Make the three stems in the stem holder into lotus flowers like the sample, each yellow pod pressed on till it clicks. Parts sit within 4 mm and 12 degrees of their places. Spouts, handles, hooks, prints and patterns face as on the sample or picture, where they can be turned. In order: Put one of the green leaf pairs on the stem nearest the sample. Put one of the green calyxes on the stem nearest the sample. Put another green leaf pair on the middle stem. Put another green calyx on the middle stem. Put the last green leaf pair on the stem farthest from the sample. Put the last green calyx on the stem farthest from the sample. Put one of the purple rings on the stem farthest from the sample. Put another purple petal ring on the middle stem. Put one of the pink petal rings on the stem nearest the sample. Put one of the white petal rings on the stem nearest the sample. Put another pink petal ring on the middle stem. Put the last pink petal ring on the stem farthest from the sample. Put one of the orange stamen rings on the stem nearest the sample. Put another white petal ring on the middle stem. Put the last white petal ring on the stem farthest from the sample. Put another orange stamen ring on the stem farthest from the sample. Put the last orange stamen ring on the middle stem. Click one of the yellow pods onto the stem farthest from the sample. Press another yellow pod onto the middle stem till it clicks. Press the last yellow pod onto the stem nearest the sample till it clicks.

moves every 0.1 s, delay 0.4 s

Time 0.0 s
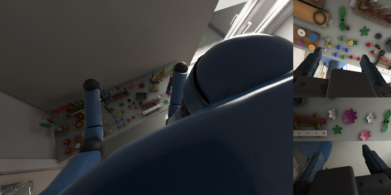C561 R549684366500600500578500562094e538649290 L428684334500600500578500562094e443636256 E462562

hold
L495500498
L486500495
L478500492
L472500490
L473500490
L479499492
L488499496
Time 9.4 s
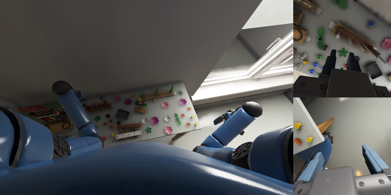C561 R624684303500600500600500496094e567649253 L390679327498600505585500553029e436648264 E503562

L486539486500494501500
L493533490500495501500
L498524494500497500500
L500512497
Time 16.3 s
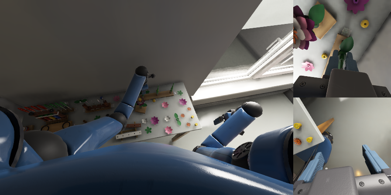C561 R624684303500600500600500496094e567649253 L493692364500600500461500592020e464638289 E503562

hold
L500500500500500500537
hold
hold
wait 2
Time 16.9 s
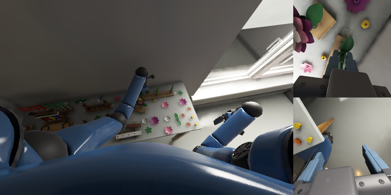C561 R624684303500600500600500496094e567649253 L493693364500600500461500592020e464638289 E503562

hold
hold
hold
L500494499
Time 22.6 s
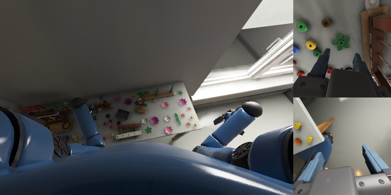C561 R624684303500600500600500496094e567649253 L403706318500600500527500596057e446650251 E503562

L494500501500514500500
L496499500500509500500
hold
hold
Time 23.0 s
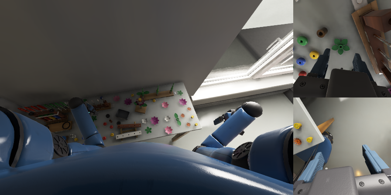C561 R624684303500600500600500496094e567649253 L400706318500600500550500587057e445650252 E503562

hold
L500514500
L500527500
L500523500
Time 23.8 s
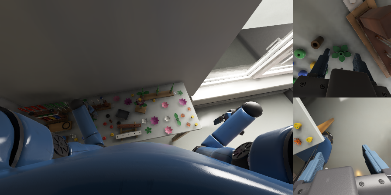C561 R624684303500600500600500496094e567649253 L399714318500600500559500581057e444650253 E503562

hold
L500500500500500500489
hold
hold
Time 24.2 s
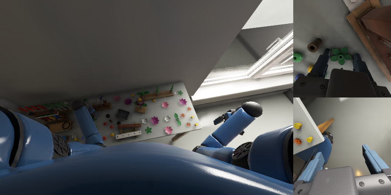C561 R624684303500600500600500496094e567649253 L399715319500600500559500581057e444650253 E503562

hold
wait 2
L500499499500500500496
L501490499500501500500
L504479499500502500500
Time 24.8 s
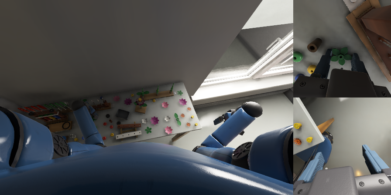C561 R624684303500600500600500496094e567649253 L399715318500600500559500581049e444650253 E503562

L514469501499505499500
L524464504499508499500
L532465508500509500500
L537469510500509500500
L540473513500509499500
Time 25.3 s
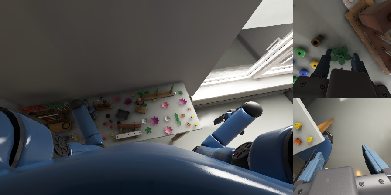C561 R624684303500600500600500496094e567649253 L402707318500600500562500578049e446650251 E503562

L542475515500509499500
L543478516500509500500
L543480517500509500500
L544482519502509499500
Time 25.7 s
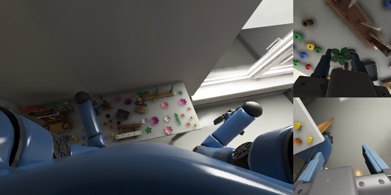C561 R624684303500600500600500496094e567649253 L415694322499600500571500570049e447650250 E503562

L545483521505509499500
L545485522506509499500
L545486522505509499500
L545487523503509499500
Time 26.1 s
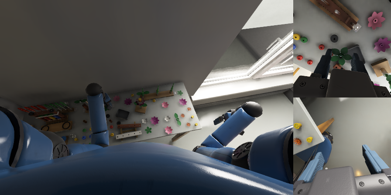C561 R624684303500600500600500496094e567649253 L434684330499600501580500559049e447650253 E503562

L545489524502509499500
L545491524502509499500
L544492525501509499500
L543493525498509500500
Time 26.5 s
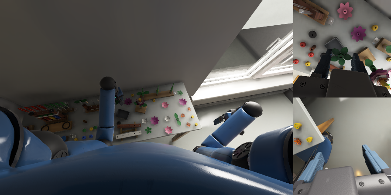C561 R624684303500600500600500496094e567649253 L454678339500600508588496547049e449649259 E503562

L543494525497509500500
L540497525495508501500
L535499523494508502500
L526500519496506501500
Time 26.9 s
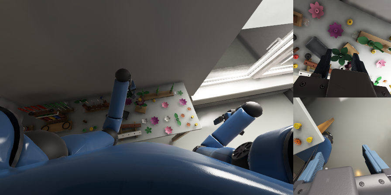C561 R624684303500600500600500496094e567649253 L474674350502600509594495535049e454647271 E503562

L517500513499504500500
L508500506
L502500501500501500500
hold
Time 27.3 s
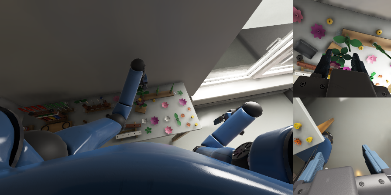C562 R624684303500600500600500496094e567649253 L490673361500600501597500523049e463639288 E503562

hold
L499503501
L499506501
L500507500
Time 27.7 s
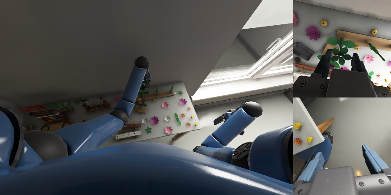C561 R624684303500600500600500496094e567649253 L493673364500600500598500520049e466636292 E503562

L500509500
L500519500
L499528500
L499524499
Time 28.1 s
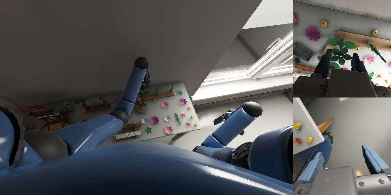C562 R624684303500600500600500496094e567649253 L493675364500600500598500520049e465637292 E503562

L500514500
L500505500
L500501500
hold
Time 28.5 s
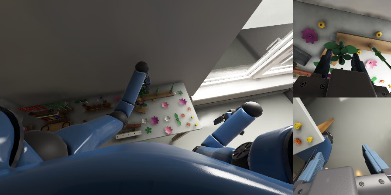C561 R624684303500600500600500496094e567649253 L493685364500600500598500520049e465638290 E503562

hold
L500500500500499500510
L500500500500499500507
hold
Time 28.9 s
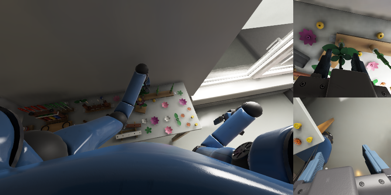C561 R624684303500600500600500496094e567649253 L493687364500600500598500520049e465638290 E503562

hold
L500498500
L499488500
L497476500
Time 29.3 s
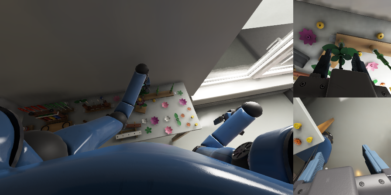C562 R624684303500600500600500496094e567649253 L493687364500600500598500521056e465638290 E503562

L488466499502500499500
L476461498504500499500
L463468498507500499500
L453479497509500499500
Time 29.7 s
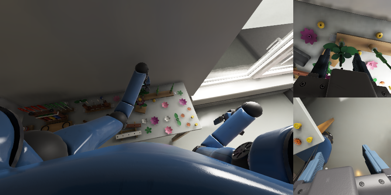C561 R624684303500600500600500496094e567649253 L493683364500600500598500521056e465638290 E503562

L447489496507500500500
L446496496504500501500
L446502496502500502500
L446506495500500502500
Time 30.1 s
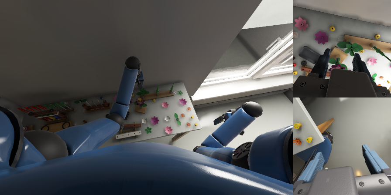C561 R624684303500600500600500496094e567649253 L477668363502599511598496520056e458641286 E503562

L447508494498500502500
L447509494497500502500
L447512494495500501500
L448513494495500501500
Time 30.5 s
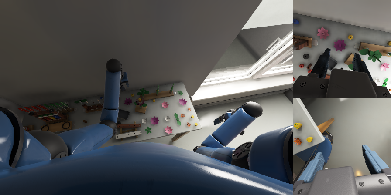C561 R624684303500600500600500496094e567649253 L456667361501599515598496520056e452644281 E503562

L449513494
L449514495
L449515495501500501500
L448515496502500501500
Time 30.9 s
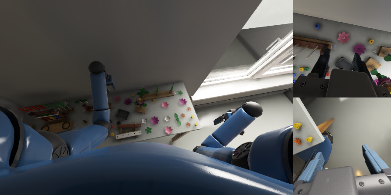C561 R624684303500600500600500496094e567649253 L432672358499600509598499520056e444644280 E503562

L449515496502500501500
L449516496502499501500
L449517496
L449517496502500501500
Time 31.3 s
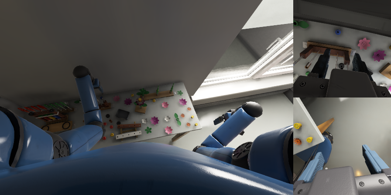C561 R624684303500600500600500496094e567649253 L409679355499600509598499520056e437644279 E503562

L450517496
L451517496502500501500
L457519498
L466522500501500501500
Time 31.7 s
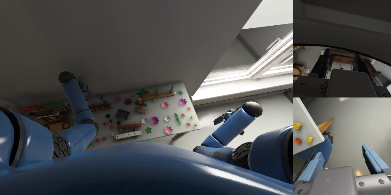C561 R624684303500600500600500496094e567649253 L383687353498599511598499520056e427642280 E503562

L482525505
L496526509
L502521508
L502514505
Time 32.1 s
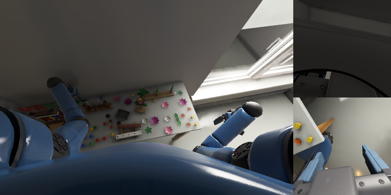C561 R624684303500600500600500496094e567649253 L364696352498599513598499520056e418637283 E503562

L501506503
hold
hold
L501511500500500500474
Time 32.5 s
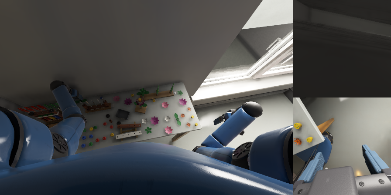C562 R624684303500600500600500496094e567649253 L363705354498599513598500520056e416635286 E503562

L501522500
L500519501
L500511500
L500505500501500500500
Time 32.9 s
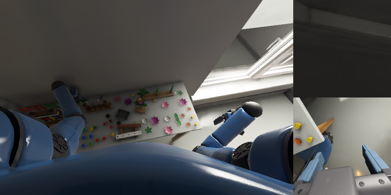C561 R624684303500600500600500496094e567649253 L363708355497599513598500520056e415634287 E503562

hold
hold
hold
L500500500500500500493
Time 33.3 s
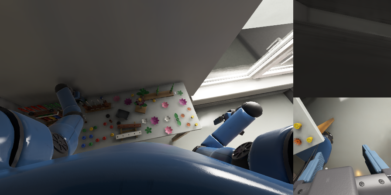C562 R624684303500600500600500496094e567649253 L363714355497599514598500520039e414633288 E503562

hold
hold
L500489499
L500480499
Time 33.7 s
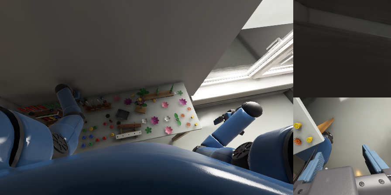C561 R624684303500600500600500496094e567649253 L363714355497599514598500520034e414633288 E503562

L500481500
L500488500
hold
hold
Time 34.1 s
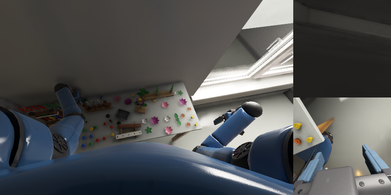C562 R624684303500600500600500496094e567649253 L363710355497599514598500520027e415634287 E503562

L500510501
L500519501
L500517500
L500511500
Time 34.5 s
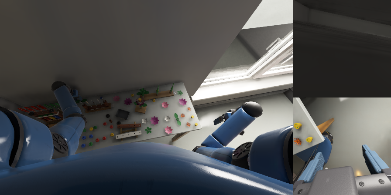C561 R624684303500600500600500496094e567649253 L363707355497599514598500520027e416635286 E503562

L500505500
hold
hold
hold
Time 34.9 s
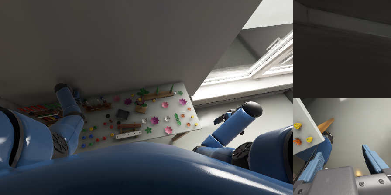C561 R624684303500600500600500496094e567649253 L363714355497599514598500520027e414633288 E503562

hold
L500500500499500500491
hold
hold
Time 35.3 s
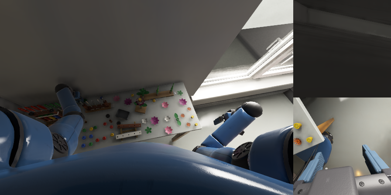C561 R624684303500600500600500496094e567649253 L363714355497599514598500520027e414633288 E503562

hold
hold
hold
L501496499
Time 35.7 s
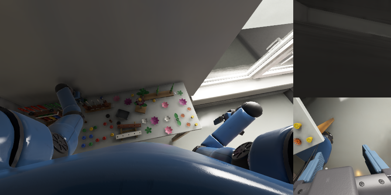C561 R624684303500600500600500496094e567649253 L363714355497599513598500520027e414633289 E503562

L503490498500500500496
L505482496
L507474494
L508470493
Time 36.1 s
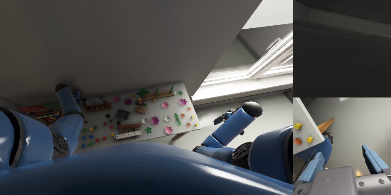C561 R624684303500600500600500496094e567649253 L363714355497599513598500520021e414633289 E503562

L510469493
L519469496
L532470501
L542473504
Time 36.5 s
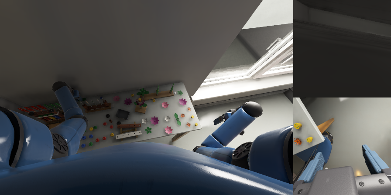C561 R624684303500600500600500496094e567649253 L366703353497599514598500520021e419637283 E503562

L547476505
L549480505
L550483506
L551485506
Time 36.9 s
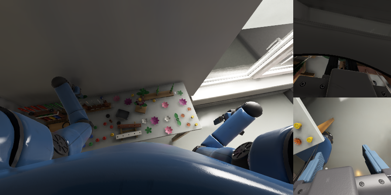C561 R624684303500600500600500496094e567649253 L377691352497599514598500520021e424640280 E503562

L552486505
L552488506
L552490506
L551490506
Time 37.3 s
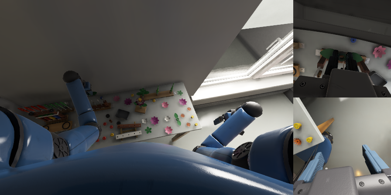C561 R624684303500600500600500496094e567649253 L401682356497599513598500520021e435644277 E503562

L552491505
L552493505
L552493506
L552494506
